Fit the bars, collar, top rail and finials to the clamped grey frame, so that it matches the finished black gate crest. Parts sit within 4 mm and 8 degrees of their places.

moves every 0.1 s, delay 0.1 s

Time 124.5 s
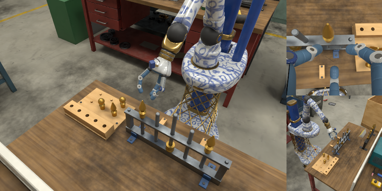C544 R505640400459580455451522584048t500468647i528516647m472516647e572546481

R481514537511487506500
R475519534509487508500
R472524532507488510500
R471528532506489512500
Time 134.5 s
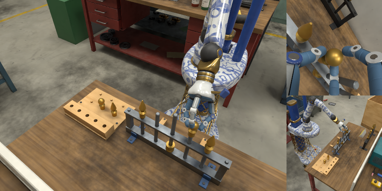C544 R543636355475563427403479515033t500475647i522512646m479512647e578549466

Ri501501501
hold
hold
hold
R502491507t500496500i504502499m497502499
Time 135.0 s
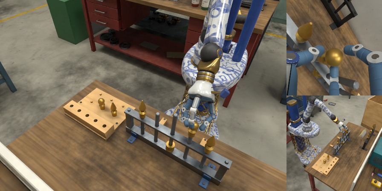C544 R543636355475563427403479515041t500472646i524514647m475514647e578549466

R504483514
R502483517499502500500m497502500
R495489518499505501500
R486496522499506501500
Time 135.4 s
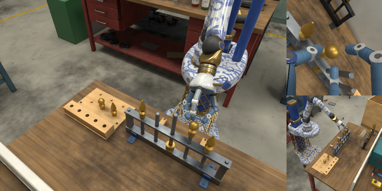C544 R544630360474562426404479516047t500468646i528516646m473516646e582547471

R478502526499507502500
R469506531498508502500
R468508534498508502500
R466510536499509501500
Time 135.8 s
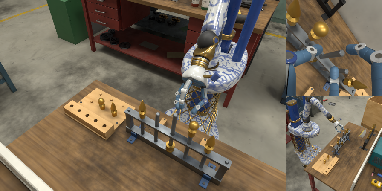C544 R534630371465560428406477527049t500468646i528516646m472516647e581545478

R466512534499509501500
R465515533499509502500
R465517533499509502500
R467519532499510502500
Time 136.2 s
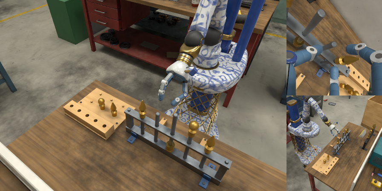C544 R519635387454557432412475540049t500468646i528516646m472516647e578545482

R467522531500511502500
R467523529500510502500
R465524528500510502500
R465523527500508502500
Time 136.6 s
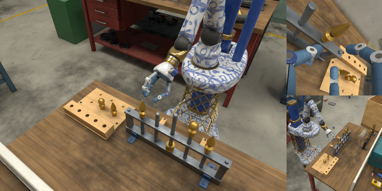C544 R503645400443555440419474553049t500468646i528516646m472516647e571546479

R465522526500507501500
R463521527501506500500
R463520526501504500500
R463519527500503501500
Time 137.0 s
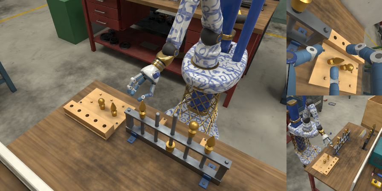C544 R487655413436555446426472561049t500468646i528516646m472516647e560551474

R462518528501503500500
R461517527
R461517526501502500500
R462516525501501500500
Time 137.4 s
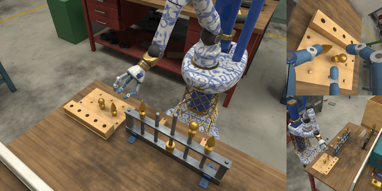C544 R470663425434555449428472563049t500468646i528516646m472516647e546557476

R466514521501500499500
R474514512500499499500
R482514503500499499500
R492508499
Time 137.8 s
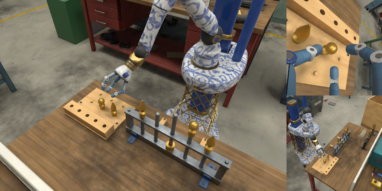C544 R455670433434557450428472563049t500468646i528516646m472516647e534564481

R498502499
hold
hold
R495507497
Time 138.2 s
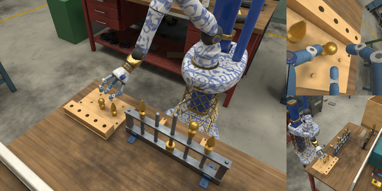C544 R453672433435557450427472563049t500468646i528516646m472516647e532566480

R490514494
R489516492
R491513493
R492512494
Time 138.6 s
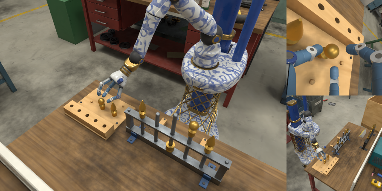C544 R449677431435557450427472563049t500468646i528516646m472516647e528571478

R492511494
R495507496
hold
hold
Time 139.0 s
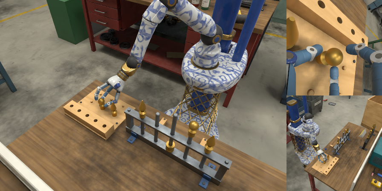C544 R446682428435557450427472563049t500468646i528516646m472516647e525575477

Rt500502500i498499500m502499500
Rt500504500i496498500m504498500
Rt500504500
Rt500504500i496498500m504498500
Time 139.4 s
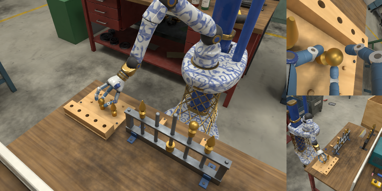C544 R446682428435557450427472563043t500471646i526515646m474515647e525575476

Rt500504500i496498500m504497500
Rt500504500m504497500
Rt500504500i496498500m504497500
Rt500504500m504498500
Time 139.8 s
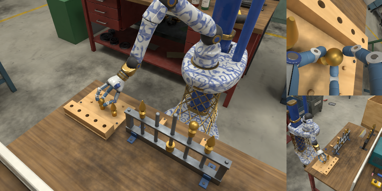C544 R446682428435557450427472563034t500475646i522513646m479512647e525575476

Rt500499500i499499500m504498500
Ri501500500m505498500
Rt500505498i494496498m505497498
Rt500510496i489494495m510494494
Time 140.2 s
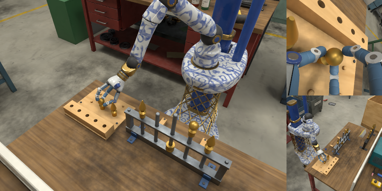C544 R446682429435557450427472563031t500475647i522512647m482510647e525575477

Rt500510497m509495495
Rt500510497i489493495m511494494
hold
hold
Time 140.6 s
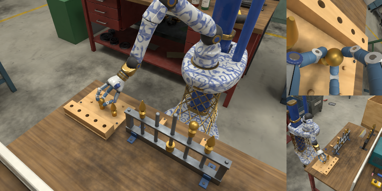C544 R446682428435557450427472563028t500477646i520512646m483510646e525575477

R501486500m510494495
R503472499
R510461495500498501500t500510496i489494495m511494495
R518457490500497500500t500512495i487493494m512493494
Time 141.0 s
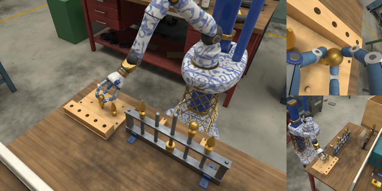C544 R447674428435557450427472563028t500477647i520511646m483510646e528571478

R526457487500497499500t500513494i485492493m514492493
R533459485500496500500t500514494i485491493m515491492
R538464485500496500500t500513494
R540466484500495499500
